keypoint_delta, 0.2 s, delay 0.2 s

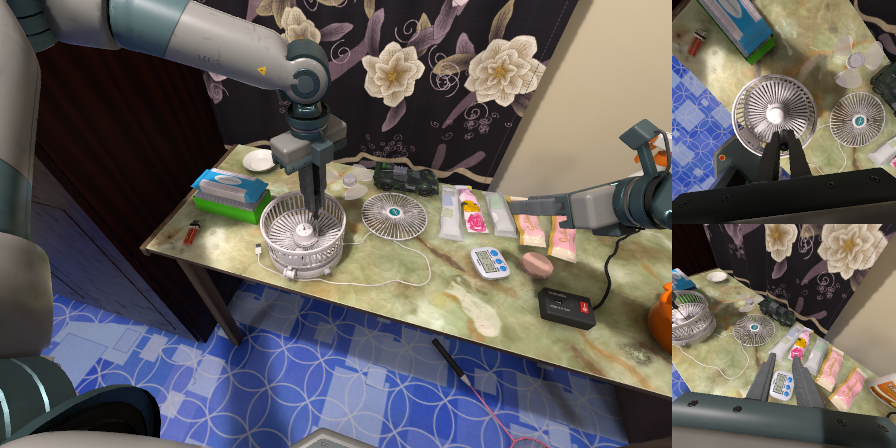R 345 400 402, -21 71 67, 95 0 30, 30. L -44 447 457, 0 100 0, 76 0 65, 14. Base. Head 17 48. Camera 614, 0 75 66, 100 0 0

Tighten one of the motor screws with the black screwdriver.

R500500500 L500503499478500500523500503 B500500500
